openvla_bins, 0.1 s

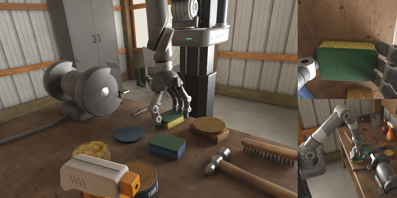R 77 64 708, 14 95 29, 77 -29 57, 91, tips 0 -58 176, 30 55 178, 0 56 178, -30 54 178. Camera 1235, -6 -93 -37

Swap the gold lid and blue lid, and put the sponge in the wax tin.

128 128 128 128 128 128 143 128 132 128 128 125 128 128 125 128 128 126 128
